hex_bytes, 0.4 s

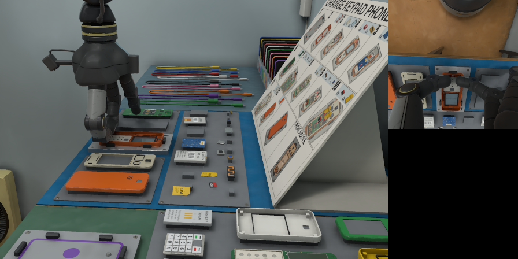R -163 276 699, 0 100 2, 6 -2 100, 9, tips 0 -17 158, 30 122 159, 0 15 160, -30 122 159. Camera 293, 0 35 94, 100 0 0

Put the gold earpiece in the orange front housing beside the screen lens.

7FE8017AB800800800EFE800800800800800800800800800800800800
